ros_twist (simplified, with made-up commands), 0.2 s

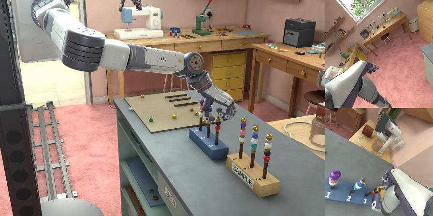R 521 -536 122, 0 0 -100, 96 -29 0, 13, tips 17 27 106, 17 67 107, 6 44 74, -10 40 66, -21 39 59. L 500 375 385, 0 0 -100, -96 -29 0, 96, tips 15 12 123, 21 -106 124, 4 -106 125, -13 -107 122, -28 -104 102. Base. Camera -22 -1452 591, 33 87 -37, 93 -36 0

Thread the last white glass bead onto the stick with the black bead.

right_twist: {linear: {x: 0.000, y: 0.000, z: 0.030}, angular: {x: 0.00, y: 0.00, z: 0.00}}
right_gripper: {position: 0.013}
right_thumb: {thumb_x: 0.000, thumb_y: 0.000, thumb_z: 0.000}
right_index: {index_x: 0.000, index_y: 0.000, index_z: 0.000}
right_middle: {middle_x: 0.000, middle_y: 0.000, middle_z: 0.000}
right_ring: {ring_x: 0.000, ring_y: 0.000, ring_z: 0.000}
right_little: {little_x: 0.000, little_y: 0.000, little_z: 0.000}
left_twist: {linear: {x: 0.000, y: 0.000, z: 0.000}, angular: {x: 0.00, y: 0.00, z: 0.00}}
left_gripper: {position: 0.096}
left_thumb: {thumb_x: 0.000, thumb_y: 0.000, thumb_z: 0.000}
left_index: {index_x: 0.000, index_y: 0.000, index_z: 0.000}
left_middle: {middle_x: 0.000, middle_y: 0.000, middle_z: 0.000}
left_ring: {ring_x: 0.000, ring_y: 0.000, ring_z: 0.000}
left_little: {little_x: 0.000, little_y: 0.000, little_z: 0.000}
cmd_vel: {linear: {x: 0.000, y: 0.000}, angular: {z: 0.00}}
